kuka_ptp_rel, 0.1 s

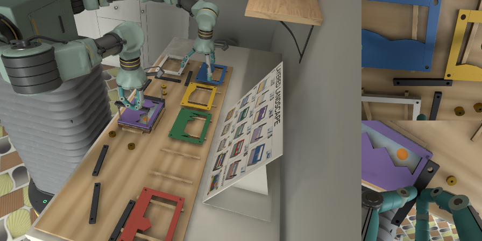R joints 103 30 -101 112 -111 98 -39, 445 -105 948, 0 0 -100, -1 -100 0, 3, tips 0 -16 145, 6 4 146, -4 4 146. L joints 94 40 -102 74 -114 99 -52, 586 303 892, -2 0 -100, 57 -82 -1, 142, tips 0 89 143, 77 -45 143, -76 -44 143. Torso joints 329. Base. Camera 770 -735 1499, -19 73 -66, 96 28 3

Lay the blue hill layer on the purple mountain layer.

R: GRIP(24.8)
L: PTP_REL {A1 -0.67, A2 -0.68, A3 -0.45, A4 -3.84, A5 1.16, A6 -0.92, A7 -9.16}
